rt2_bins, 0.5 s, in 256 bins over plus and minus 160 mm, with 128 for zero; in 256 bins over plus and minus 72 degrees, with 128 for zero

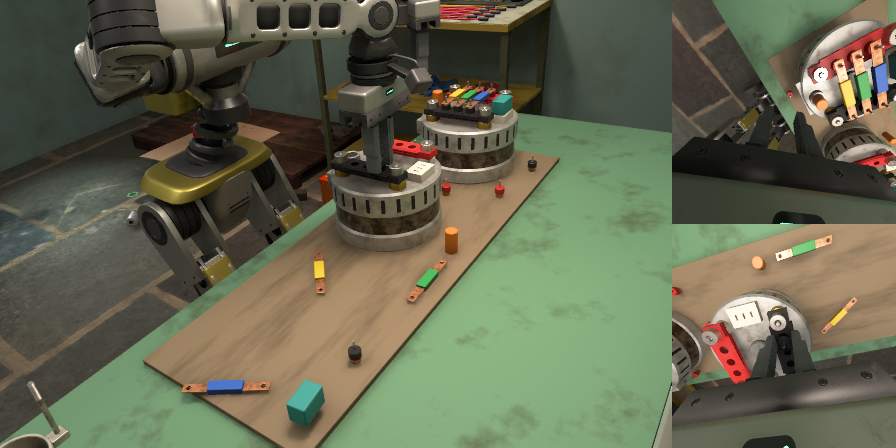R 457 -80 990, 1 0 -100, 1 -100 0, 22. L 330 251 1032, 0 0 -100, 77 -64 1, 29. Base. Camera 890 -689 1338, -56 64 -52, 79 61 -10

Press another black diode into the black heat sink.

0 141 102 148 128 128 128 205 128 128 128 128 128 128 186 128 128 128
